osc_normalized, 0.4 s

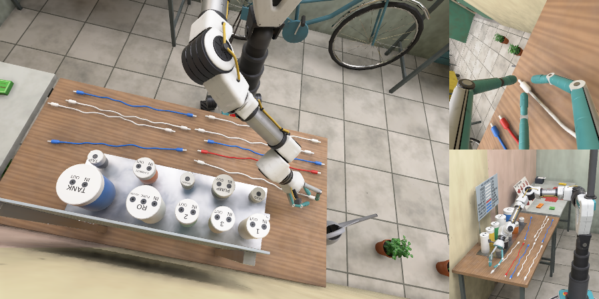R 693 104 43, 30 69 -66, -27 -60 -75, 30, tips 0 -21 199, 18 11 200, -18 11 200. Base. Camera 808 -358 909, -36 17 -92, 13 98 13

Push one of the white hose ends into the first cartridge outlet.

[-0.011, 0.041, -0.007, 0.000, 0.000, 0.000, 0.66, 0.000, 0.000, 0.000, 0.000, 0.000, 0.000, 0.000, 0.000, 0.000, 0.000, 0.000, 0.000]
